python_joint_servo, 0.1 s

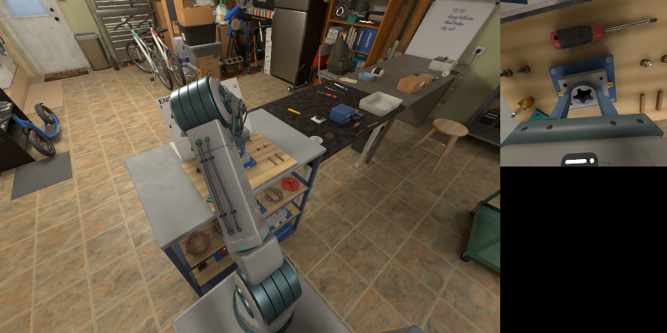R joints 3 38 -35 93 25 57 -39, 544 -249 72, 0 0 -100, -13 -99 0, 49. Torso joints 528. Base. Camera -12 101 643, 56 -43 -70, -61 -79 0
arm.servo_j([0.056, 0.665, -0.606, 1.623, 0.431, 0.993, -0.677])
arm.gripper.move(0.049)
torso.move(0.528)
base.move(0.000, 0.000, 0.000)

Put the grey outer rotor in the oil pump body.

arm.servo_j([0.053, 0.654, -0.609, 1.617, 0.425, 1.005, -0.672])
arm.gripper.move(0.035)
